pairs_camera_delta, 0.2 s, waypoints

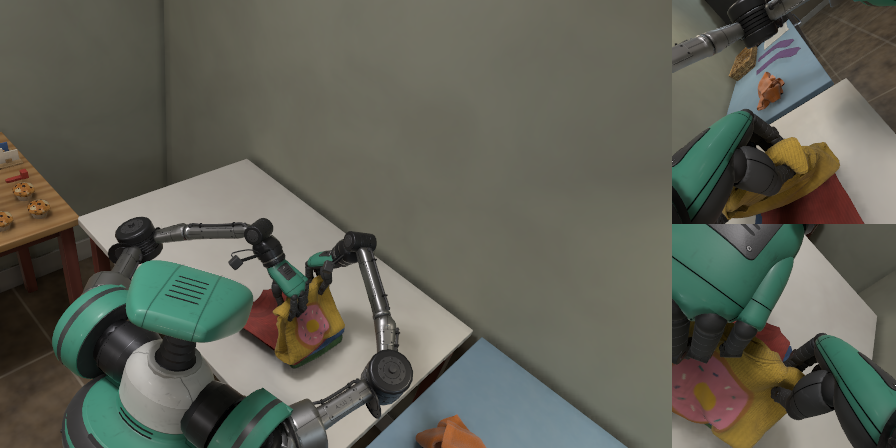R -48 174 1430, -7 83 55, -80 -37 47, 7, tips 17 37 123, 20 60 126, 5 59 126, -13 51 122, -28 53 109. L -121 224 1338, -6 83 55, -81 -36 46, 5, tips 15 -37 123, 20 -58 127, 2 -56 126, -12 -51 123, -28 -51 110. Base. Camera 1197, 18 -77 -61

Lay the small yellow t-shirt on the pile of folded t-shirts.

R: position x=-10 y=-2 z=+8 rotation rx=+0.5 ry=-0.2 rz=+0.4 grip=-7 thumb thumb_x=+4 thumb_y=+37 thumb_z=-21 index index_x=+0 index_y=-25 index_z=-11 middle middle_x=+0 middle_y=-14 middle_z=-7 ring ring_x=+0 ring_y=+0 ring_z=+0 little little_x=+0 little_y=+0 little_z=+0 | L: position x=-12 y=-1 z=+7 rotation rx=+0.5 ry=-0.6 rz=+0.8 grip=-5 thumb thumb_x=+6 thumb_y=-38 thumb_z=-21 index index_x=-1 index_y=+27 index_z=-12 middle middle_x=+2 middle_y=+13 middle_z=-7 ring ring_x=+1 ring_y=+7 ring_z=-3 little little_x=+1 little_y=+0 little_z=-1 | base forward=+0 left=+0 turn_left=+0.0
